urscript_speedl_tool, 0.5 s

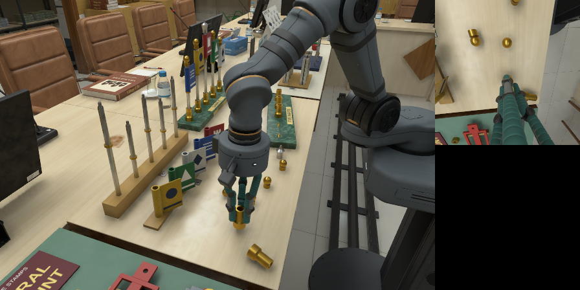R 53 485 506, 0 100 0, 94 0 33, 21. Base. Camera 535, 0 52 86, 100 0 0

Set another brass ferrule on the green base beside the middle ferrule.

speedl(in_tool([0.128, 0.102, -0.069, 0.00, 0.00, -0.53]), a=5)
rq_move(232)
set_base([0.000, 0.000, 0.000])
